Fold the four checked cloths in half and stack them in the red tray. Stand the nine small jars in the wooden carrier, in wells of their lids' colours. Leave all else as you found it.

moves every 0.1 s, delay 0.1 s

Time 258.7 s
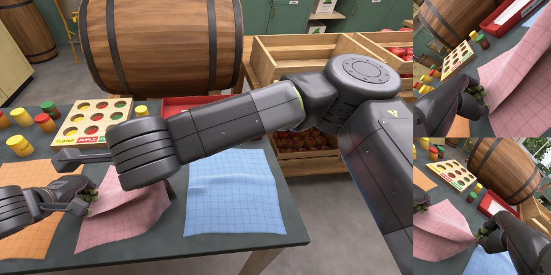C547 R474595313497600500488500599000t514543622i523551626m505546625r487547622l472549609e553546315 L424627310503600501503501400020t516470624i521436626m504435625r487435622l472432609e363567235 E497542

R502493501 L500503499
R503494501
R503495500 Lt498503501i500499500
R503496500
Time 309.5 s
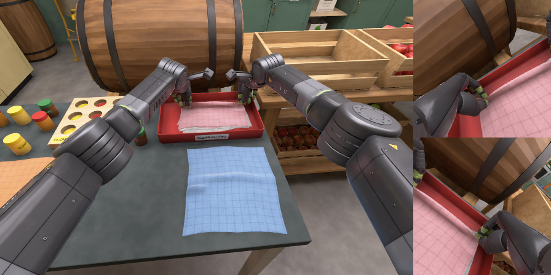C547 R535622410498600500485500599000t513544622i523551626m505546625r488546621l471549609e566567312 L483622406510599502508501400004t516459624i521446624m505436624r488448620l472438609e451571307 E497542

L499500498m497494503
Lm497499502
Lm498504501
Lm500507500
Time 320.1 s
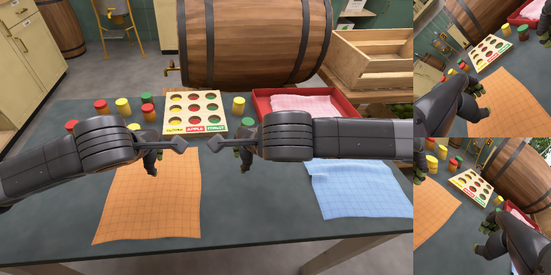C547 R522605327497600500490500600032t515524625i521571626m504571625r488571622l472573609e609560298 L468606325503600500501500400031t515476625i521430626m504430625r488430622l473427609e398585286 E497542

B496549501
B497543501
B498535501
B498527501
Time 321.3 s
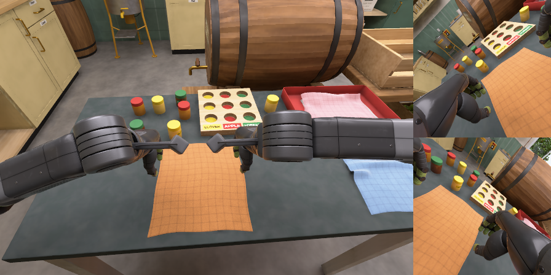C547 R522605327497600500490500600032t515524625i521571626m504571625r488571622l472573609e605560297 L468606325503600500501500400031t515476625i521430626m504430625r488430622l473427609e394585285 E497542

R501508499 L501508499
R502514499 L502514499
R503518499501500500500 L502518500501500500500
R503521499 L502520500
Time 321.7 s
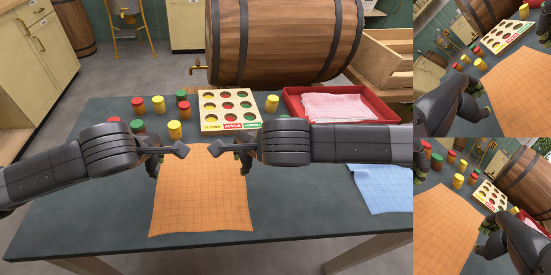C547 R522610328497600500490500600032t515524625i521571626m504571625r488571622l472573609e605562297 L469610325503600500501500400031t515476625i521430626m504430625r488430622l473427609e394586284 E497542

R503521499501501500500 L502520500
R502520499 L502520499
R501519499 L502520499501500500500
R501518499501500500500 L501518499
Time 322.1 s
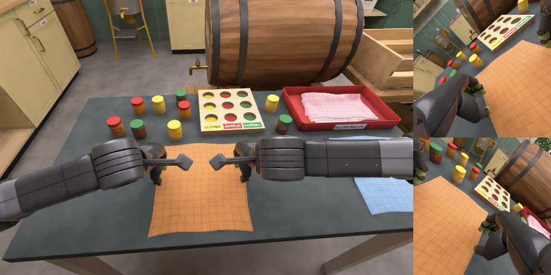C547 R523619328497600501491499600032t515524625i521571626m504571625r488571622l472573609e606568295 L470619325503600501500501400031t515476625i521430626m504430625r488430622l473427609e394591281 E497542

R501515499 L500515499
R500511499 L500511499
R500507499 L500507499
R500504499 L500504499
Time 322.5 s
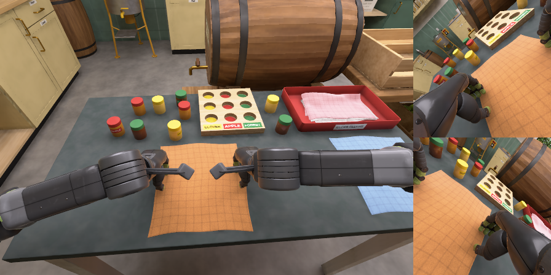C547 R524624328497600501491499600032t515524625i521571626m504571625r488571622l472573609e606570295 L470624325503600501500501400031t515476625i521430626m504430625r488430622l473427609e394593279 E497542

R500502499 L500502500
R500502499 L500502500
L500502499
R500501499
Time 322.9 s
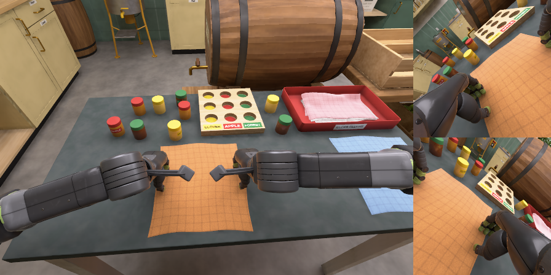C547 R524626328497600501491498600032t515524625i521571626m504571625r488571622l472573609e606571294 L470626326503600501501501400031t515476624i521430626m504430625r488430622l473427609e394594279 E497542

R500502499 L500501499
L500502499t501501500
Rt500499499
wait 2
Lt501502500
Rt500504501i500494500m500494500r500494500l500494500 Lt501495500i500506500m500506500r500506499l500506500
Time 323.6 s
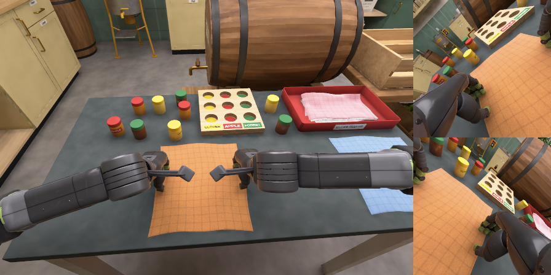C547 R524626328497600501491498600032t515523624i521570626m504570625r488571622l472573609e606571295 L470626326503600502501502400031t515476624i521430626m504430625r488430622l473427609e394594279 E497542

Rt500510501i500489500m500489500r500489500l500489500 Lt500490500m500511500l500511500
Rt500511501i500494500m500492500l500495500 Li500507500m500506500r500506500l500507500
Rt500503500i500494500m500494500l501495500 Lt501500500i500506500m500507500r500504500l500505500
Rt501510497i500494498m500497499r500494500l501493500 Lt501494499i500506499m500503499r500507500l500505500
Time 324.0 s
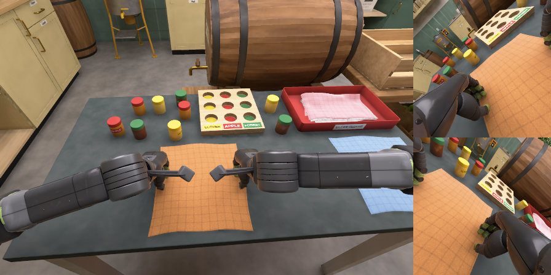C547 R524626328497600501491499600020t514527626i521562626m504562625r488561622l472565609e606571295 L470626326503600502500502400019t514470625i521437626m504436626r488436622l472436609e394594279 E497542

Rt502523493i499488497m500494498r500493500l500491500 Lt502482494i500511496m501508497r500508500l500506500
Rt501510498i500497499m500499499r500498500l500498500 Lt504470488i500515494m501510496
Rt501512496i500496499m500498499r500498500l500498500 Lt503472487i499513494m501510496
Rt499493503i501506502m500503502r500505500l500504500 Lt502484493i499509497m500506498r500502500l500502500
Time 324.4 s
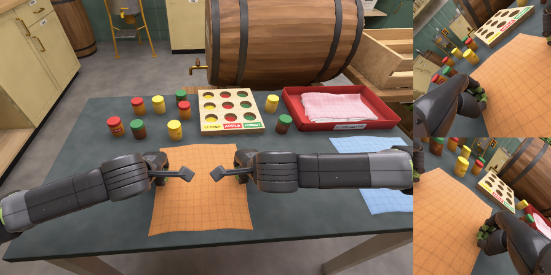C547 R524626328497600501491499600000t516540622i521554624m504557623r488556622l472559609e606571294 L470626326503600502500502400000t515453619i521446623m505445623r488444622l472442609e394595278 E497542

Ri500507502r500504500 Lt502489496i499509497m500502500
Ri500508502m500504502 Lt500513505i501494502m499495503r500495500l500496500
Rt500495502i500506502m500504502 Lt500513505i501494502r500495500
Rt500495501i500504501 Li501493502
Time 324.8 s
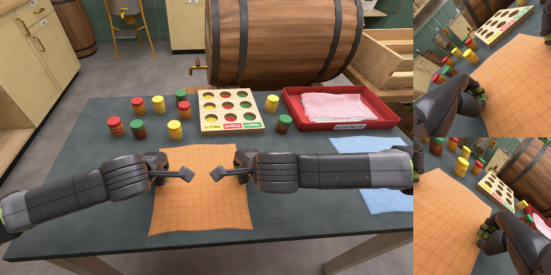C547 R524626328497600502491498600006t515538624i521560625m504558625r488560622l472562609e606571295 L470626326503600502500502400000t515458622i521445624m504444624r488443622l472441609e394595279 E497542

Rt500494501 Li501493502m500496502
Rt500494501m500503501 Lt500505502i501494502m500496502
R500499500i500502500 L500499500
Rt500495501i500501500 Lt500506501m500496501
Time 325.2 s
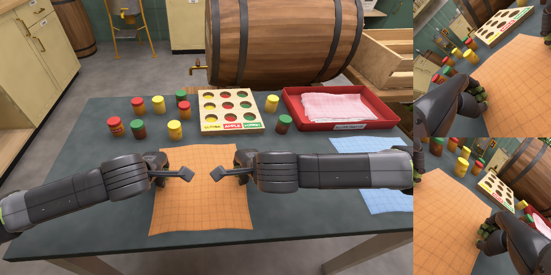C547 R524626328497600501491498600011t515535624i521562626m504560625r488560622l472562609e606571295 L470626326503600502501502400008t515464624i522440626m504441625r488440622l472438609e394594279 E497542

Ri501500500m500503501 Li500497501m500497501
Ri500498500 Lm500497501
Ri500497500
Rm500501501 L500500499t500503501i499498500
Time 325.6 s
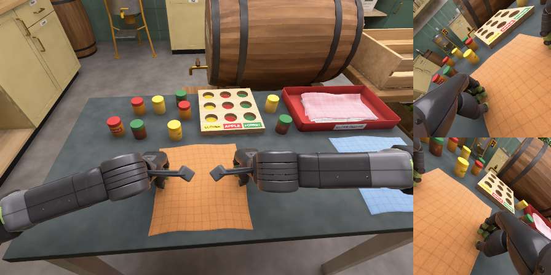C547 R524626328497600501491498600013t515533625i521561626m504561626r488560622l472562609e606571295 L470626326503600502501502400013t515467624i522439626m504439626r488440622l472438609e394594279 E497542

R500497499 L500498498t500502501
R501495499t499499500 L500496498i499499500m500499501
Rm500499500 Lt500501500i500501499
Rt500502500m500498499 L501497499t500498499i500503499m500502499
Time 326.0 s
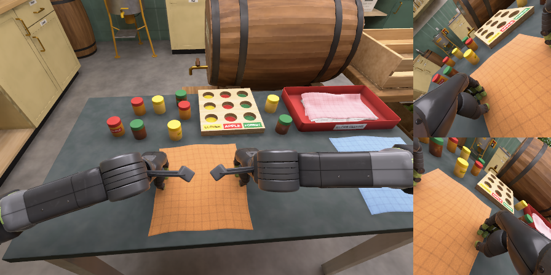C547 R524625328497600501491499600014t515531625i521559626m504562627r488560622l472562609e606571294 L470625325503600501501501400016t515469625i520437626m504438626r488440622l472438609e394594278 E497542

Rt500503500 Lt500497499
hold
hold
hold
hold
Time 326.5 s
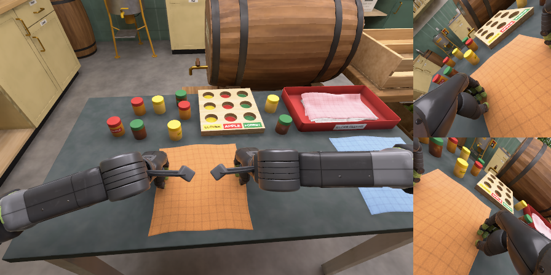C547 R524625328497600501491498600010t515534625i521559626m504560626r488560622l472562609e606570294 L470625325503600501501501400011t515466624i521440625m504440625r488440622l472438609e394594279 E497542

R500499500
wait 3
Rt500498500i500502500m500502500r500502500l500503500 Lt500504500i500496500m500496500r500496500l500495500
Rt500492500i500508500m500508500r500508500l500508500 Lt500509500i500491500m500491500r500491500l500491500
Rt500488500i500512500m500512500r500509500l500510500 Lt500512500i500488500m500489500r500491500l500490500
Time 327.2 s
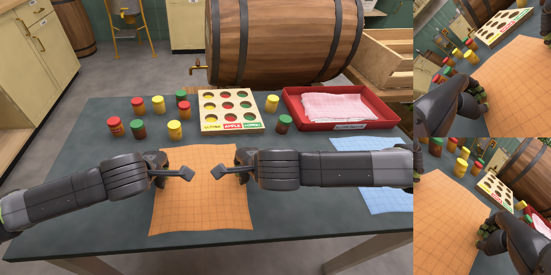C547 R524625328497600501491498600015t515532625i521562626m504562626r488563622l472565609e606570294 L470625325503600501501501400019t515470624i521436625m504436625r488436622l472434609e394594279 E497542

Rr500509500l500510500 Lm500492500r500491500l500492500
Rr500506500
Lt500501500
hold
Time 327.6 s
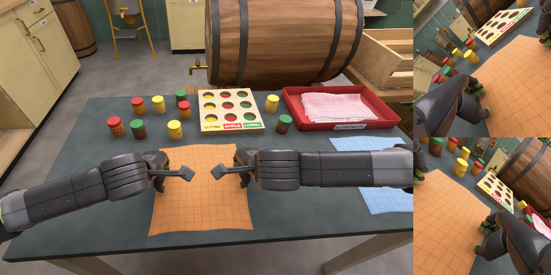C547 R524625328497600501491498600034t515522625i521572626m504572626r488573622l472575609e606570294 L470625325503600501501501400035t515478624i521428625m504428625r488427622l472426609e394594279 E497542

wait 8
R500500499 L500500499
R500501499 L500501499
R500502499 L500502499
hold
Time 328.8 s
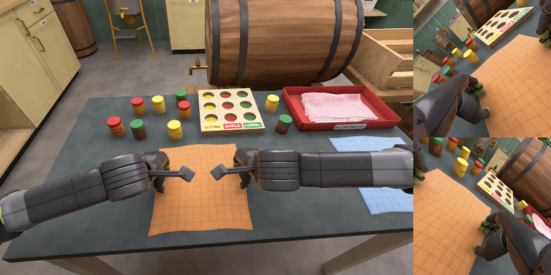C547 R524625328497600501491498600034t515522625i521572626m504572626r488573622l472575609e606571294 L470625325503600502501501400035t515478624i521428625m504428625r488427622l472426609e394594279 E497542

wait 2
Rt500506500i500495500m500496500r500496500l501496500 Lt500496500i500503500m500503500r500504500l500504500
Rt500507500i500493500m500490500r500491500l501490500 Lt500491500i500509500m500509500r500509500l500509500
Rt500507500i500493500m500489500r500489500l500488500 Lt500489500i500512500m500511500r500511500l501511500
Rt500506500i500493500m500494500r500494500l500495500 Lt501492498i500503499m500502499r500505500l501504500
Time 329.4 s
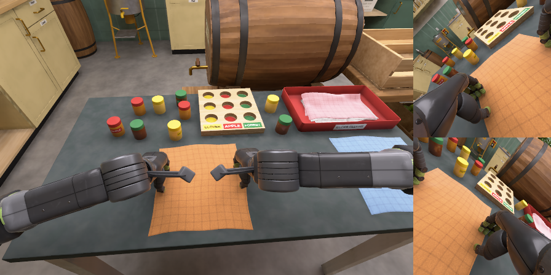C547 R524626328497600501491498600024t515527625i521566626m504566626r488567622l473568609e606571294 L470626325503600501501501400025t515473624i521433625m504434626r488433622l472432609e394595279 E497542

Rt500505499i500495499m500496499r500496500l500497500 Lt502480494i500509497m500505498r500505500l500504500
Rt501508498i500494498m500497499r500494500l500494500 Lt503471488i500514495m500508497r500504500l500504500
Rt502518494i499489497m500493498r500492500l500492500 Lt503474489i500515495l500504500
Rt503523491i499487496m500492498 Lt502485493r500503500
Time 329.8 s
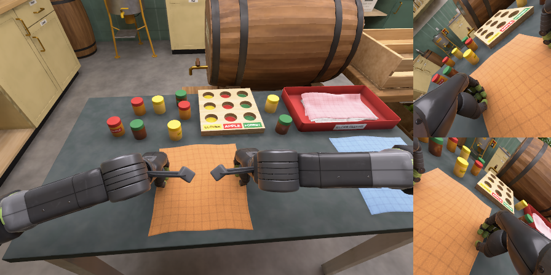C547 R524626328497600501491498600011t515533624i521560625m504560625r488560622l472562609e606571294 L470626325503600501501501400000t516454619i521443623m504440624r488439622l472438609e394595279 E497542

Rt499495502i500503502m500502501r500503500l500504500 Lt499516506i500495502m500496502r500499500l500499500
Rt499489504i501506502 Lt500506503i499500500m500498501l500498500
Rl500505500 Lt499515506i499498502m500496503
Li500499501m500498501
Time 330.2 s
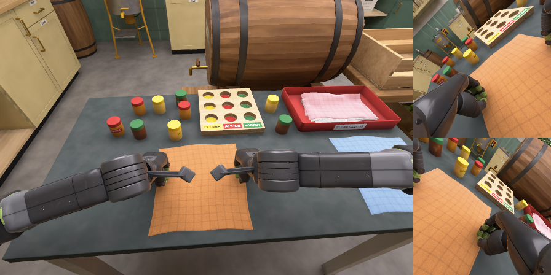C547 R524626328497600501491498600008t515536624i521559626m504559625r488559622l472562609e606571294 L470626325503600501501501400002t516458622i521441624m504442624r488440622l472438609e394595278 E497542

Rt500497500i500502500m500502500r500503500l500502500 Lt500511502i500495501m500495501r500496500l500496500
R500497498t500492500i500508500m500508500r500508500l500507500 L499497498t500512500i500490500m500490500r500491500l500491500
R500496498t500487500i500513500m500513500r500512499l500510500 L499496498t500517500i500485500m500487500r500485500l500489500
Rt500483500i500516500m500513500r500515500l500513500 L499496498t500516500i500485500m500486500r500489500l500487500
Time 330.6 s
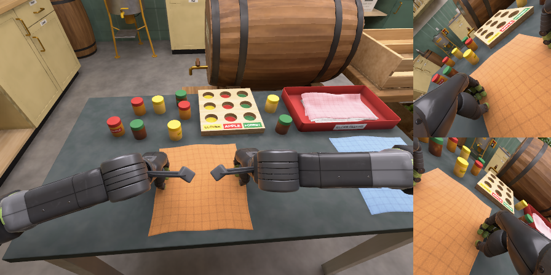C547 R524625328497600501491499600016t515532624i521562626m504562625r488563622l472565609e606571294 L470626325503600501500501400018t515469624i521436625m504436625r488436622l472434609e394595278 E497542

Rm500512500l501512500 Lt500510500r500490500l500490500
Rr500507500 Li500496500m500495500
hold
Rl500501500
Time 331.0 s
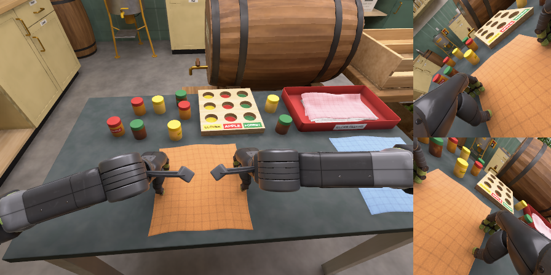C547 R524625328497600501491498600047t515516624i521578626m504578626r488578622l473580609e607571294 L470625325503600501500501400047t515484624i521422625m504422625r488422622l472420609e394594279 E497542

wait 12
R499500499 L500500499
R499501499 L500502499
R500502499 L500503499
R500502499 L500502499
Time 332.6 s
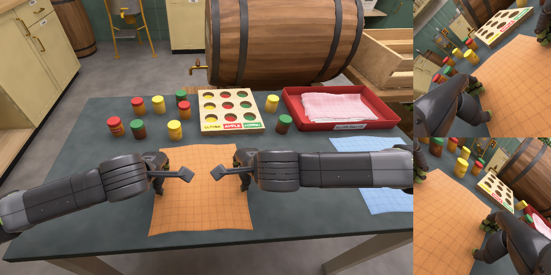C547 R524625328497600501491498600049t515514624i521578626m504579626r488579622l473581609e606571294 L470625325503600502501501400048t515485624i521422625m504422625r488421622l472420609e394595278 E497542

hold
R500500499
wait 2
Rt500506500i500494500m500494500r500494500l500495500 Lt500493500i500505500m500505500r500506500l500505500
Rt500512500i500488500m500488500r500489500l500490500 Lt500488500i500511500m500511500r500512500l500510500
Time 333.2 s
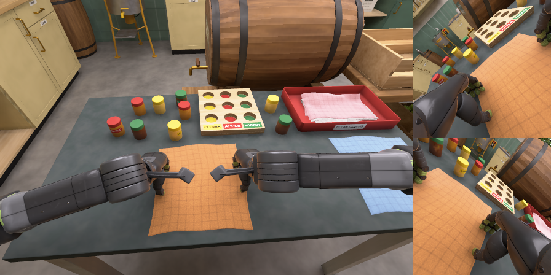C547 R524626328497600501491498600049t515515624i521578626m504579625r488579622l473581609e606571294 L470626325503600501501501400048t515485624i521422625m504422625r488421622l472420609e394595278 E497542

Rt500512500i500492500m500488500r500489500l500489500 Lt500492499i500503500m500501500r500505500l500505500
Rt500506500i500494500m500494500r500495500l500496500 Lt502479496i500508499m500503499r500503500l500504500
Rt500504500m500496500r500497500l500497500 Lt503469490i500514496m500507498r500503500l500503500
Rt500505500 Lt503470490i500516496m500509498
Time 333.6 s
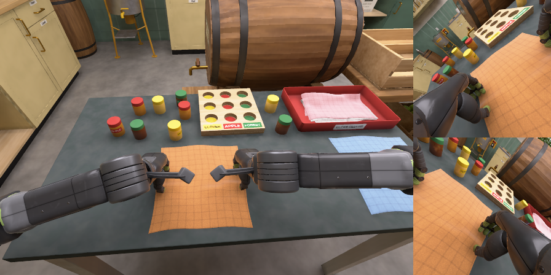C547 R524626328497600501491499600031t515522625i521567626m504569626r488568622l472571609e606571294 L470626325503600501501501400016t516464621i521435624m504430624r487430622l472429610e394595278 E497542

Rt501513497i499493498m500495498r500493500l500493500 Lt502480492i500512497m500509498r500505500l500505500
Rt502525493i499486496m500491497r500493500l500492500 Lt501492497m500506499r500505500l500505500
Rt502525492i499487496m500491497r500494500 Lt500497500i499506499m500503500r500505500l501506500
Rt501511497i500494499m500495499r500496500l500496500 Lt499503502i499504499m500500501r500505500l501505500
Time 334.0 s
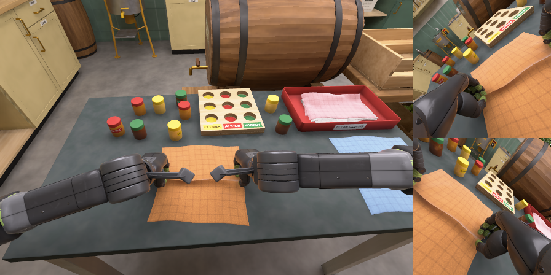C547 R524626328497600501491499600002t516542620i520556623m504561624r488561622l472562610e606571294 L470626325503600501501501400000t517452618i521439624m504439623r488437622l472435610e394595278 E497542

Rt500498501i500500501m500499500r500497500l500497500 Lt499506503i500502500r500504500l500504500
Rt500495502i500500501m500500501r500497500l500497500 Lt499508504i500501500m500499501
Rt499494502i500501501r500497500l500497500 Lt500508503i500499500m500499501
Rt499494502 Lt500506502i500498501r500501500l500501500
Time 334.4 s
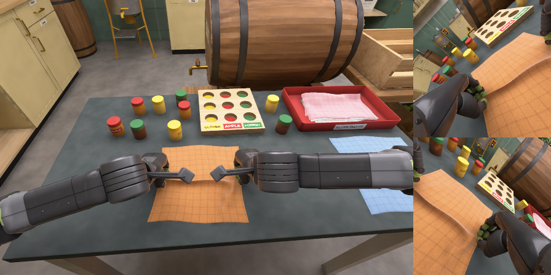C547 R524626328497600501491498600004t516539621i520556624m504560624r488557622l472559610e606571294 L470626325503600502501501400004t516459621i521441624m504438624r488440622l472438610e394595278 E497542

Rr500498500l500498500 Lt499513502i500494501m500496501r500493500l500493500
Rt500496502i501501501m500500501 Lt499511502i500494501
Li500496501m500496501
Rr500499500 Lt500505501
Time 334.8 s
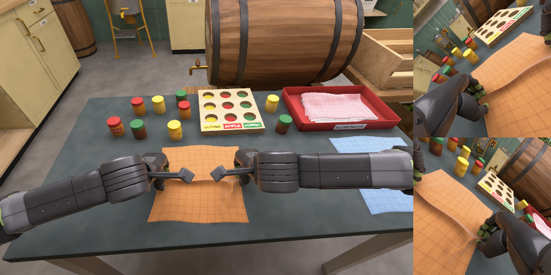C547 R524626328497600501491498600010t515534623i521558625m504560625r488555622l472557610e606571294 L470626325503600502501502400020t515470624i521435625m504435625r487435622l472433610e394595278 E497542

R500499499i500499500m500499500r500498500l500498500 L500499499t500504501m500498501
Lt500504501
R499499499 Lt500504501
R497498498m500499500r500499500 L499498500
R497498498499500500500 L499498500499500500500
R498498499
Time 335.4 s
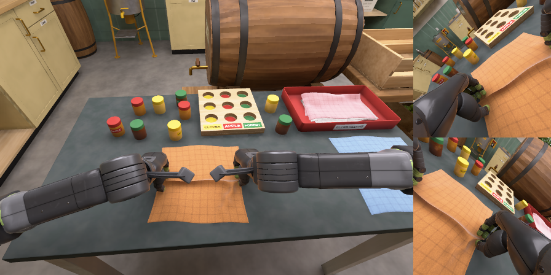C547 R523626327497600501491499600010t515533624i521557625m504559625r488553622l472555610e606571295 L470626325503600501500501400025t515474625i521434625m504433626r487434622l472432610e394595278 E497542

R500498500500500500500m500499500l501499500 Lt501500500
R500499499 Lt500499500m500501500
R500499499 Lt500498500
Rt500505499i500497499m500499500r500499500 Lt500494500i500504500m500505500r500505499l501505500
Rt501515496i499492498m500496499 Lt500494500i500505500m500506500r500506499l501506500
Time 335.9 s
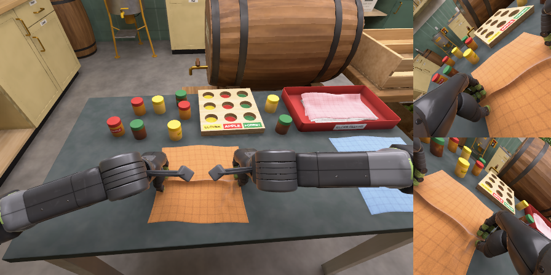C547 R523626327497600501491499600010t515533624i521557625m504558625r488553622l473554610e606571295 L470626325503600500501500400024t515473625i521434625m504434626r487434622l472432610e394594278 E497542

Rt502525490i499487495m500493497 Lt500494500i500506500m500506500r500506500l500506500
Rt503527487i499485493m501492496r500499500l500499500 Lt500494500i500506500m500506500r500505500l500506500
Rt503526487m501492496r500498500l500498500 Lt500494500i500506500m500506500r500505500l500506500
Rm501492497 Lt500494500i500506500m500506500r500505500l500506500
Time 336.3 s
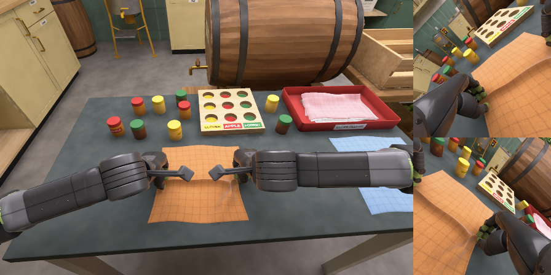C547 R523626327497600501491499600000t516539623i521553624m504555624r488552622l473554610e606571295 L470626325503600501501500400011t515466625i521440626m504441626r487440622l472439610e394594278 E497542

Lt500494500i500506500m500506500r500505500l500506500
Rt503526487i498484493 Lt500494499i500506499m500506499r500505500l500506500
Rt503527487m500491496r500499500l500499500 Lt500493499i500507499m500507499r500505500l500506499
Lt500492499i500507498r500505500
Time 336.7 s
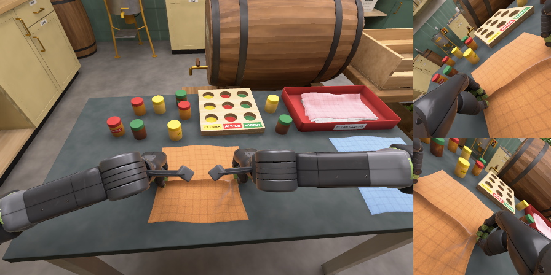C547 R523625327497600501491499600000t517540623i524554625m505555625r488550622l473552610e606571295 L470626325503600501501501400000t515461625i521446626m504449626r487447622l472448610e394594278 E497542

Lt500494498i500504498m500501499r500505500
Ri494484493 Lt501480493i499511496m501505497
Lt503469486i498518493m501509495
Lt504464482i497521491m501511495
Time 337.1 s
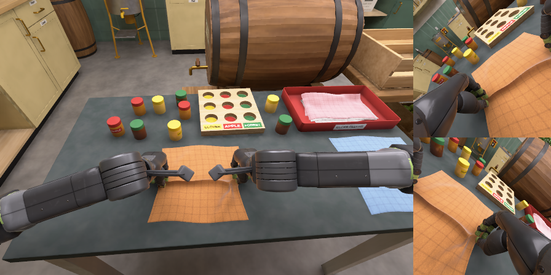C547 R523625327497600501491499600000t517539623i525553625m504555625r488549622l473551610e606571295 L470626325503600501501500400000t515460625i522447626m504450626r487453622l472451609e394594278 E497542

Ri496483493r500499500l500499500
Lt505464482i501521490
Rt503528486m500491496
hold
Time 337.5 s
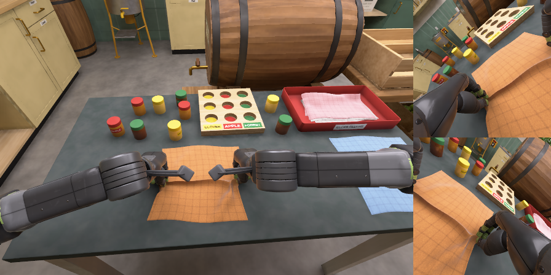C547 R523625327497600501491499600000t515539623i520553625m504554624r488548622l473550610e606571295 L470626325503600500501500400000t516459625i522447626m502453625r487453622l472451609e394594278 E497542

Rt504529486i500483492
hold
hold
Rm501491496 Li499523490
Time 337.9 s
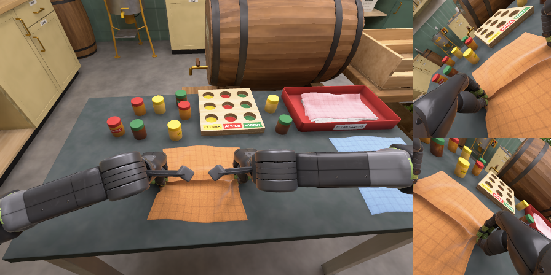C547 R523626327497600501491499600000t516539623i521553625m504554625r488548622l473550610e606571295 L470626325503600500501500400000t515458625i520446627m502452625r487453622l472451609e394594278 E497542

hold
hold
hold
hold
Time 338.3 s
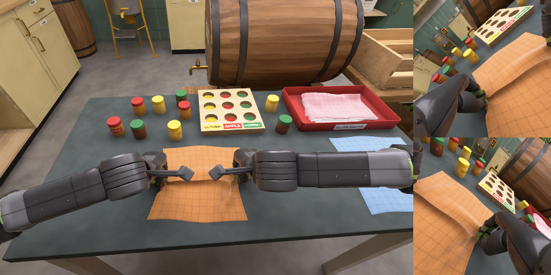C547 R523626327497600501491499600000t516539623i522553625m504554625r488548622l473550610e606571295 L470626325503600500501500400000t515458625i520446627m502452625r487453622l472451609e394594278 E497542

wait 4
R500498499 L500498499
R500496499 L500496499
R500494499 L500494499
R500493499 L500493499
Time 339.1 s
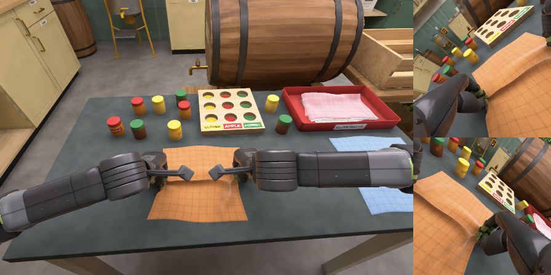C547 R523625327497600501491499600000t516539623i522553625m504554625r488548622l473550610e606571295 L470625325503600500501500400000t515458625i520446627m502452625r487453622l472451609e394594278 E497542

R501491499 L500491499
R501490499 L499490499
R500489499 L499489499
R500489499 L499489499
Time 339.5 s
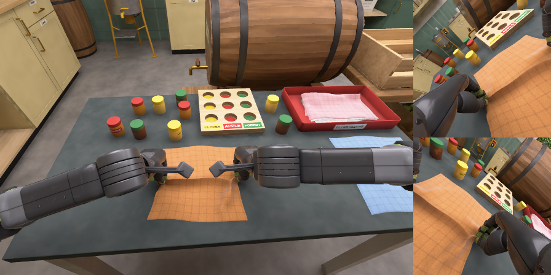C547 R523622327497600501491499600000t516539623i522553625m504554625r488548622l473550610e606569295 L470622325503600501501501400000t515458625i520446627m502452625r487453622l472451609e394593279 E497542

R500489499 L500489499
R501489499 L500489499
R501490499 L500490499
R501492499 L500492499
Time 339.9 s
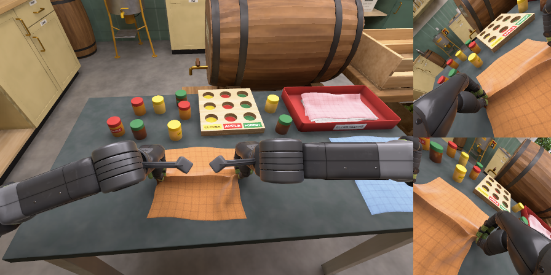C547 R523618327497600501491499600000t516539623i522553625m504554625r488548622l473550610e606567295 L469618325503600501501501400000t515458625i520446627m502452625r487453622l472451609e394591281 E497542

R500494499 L499494499
R500495499 L499495499
hold
L500498499
